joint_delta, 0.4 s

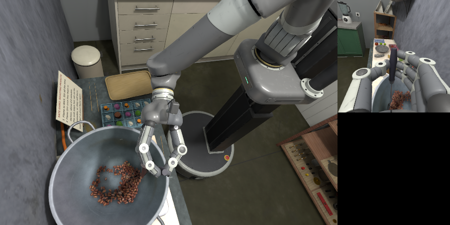R joints -39 40 -26 116 -42 -94 143, 540 403 471, 9 96 -28, 99 -6 11, 10, tips 0 -19 176, 30 14 177, 0 14 177, -30 13 177. Torso joints 955. Base. Camera 615 505 950, -21 -47 -86, -98 11 18

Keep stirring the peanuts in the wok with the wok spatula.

R534583506439548438415490t500528487i500486494m500481491r500487495 T501
